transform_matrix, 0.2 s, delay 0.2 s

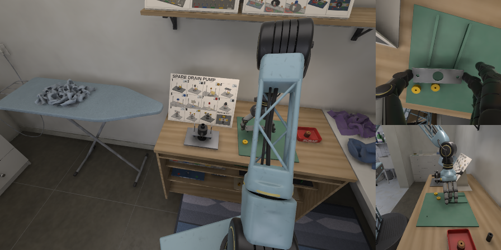R 647 -386 864, -1 0 -100, -22 -98 0, 114, tips 0 -71 176, 30 95 176, 0 67 179, -30 101 174. Camera 19 183 1638, 68 -17 -71, -24 -97 0
matrix: 0.976 -0.216 -0.005 0.647 -0.216 -0.976 -0.001 -0.386 -0.005 0.002 -1.000 0.864; gripper: 0.114; thumb: 0.000 -0.071 0.176; index: 0.030 0.095 0.176; middle: 0.000 0.067 0.179; ring: -0.030 0.101 0.174

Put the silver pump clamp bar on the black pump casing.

matrix: 0.996 0.092 -0.001 0.625 0.092 -0.996 0.000 -0.355 -0.001 0.000 -1.000 0.878; gripper: 0.099; thumb: 0.000 -0.055 0.177; middle: 0.000 0.044 0.179; ring: -0.030 0.099 0.175
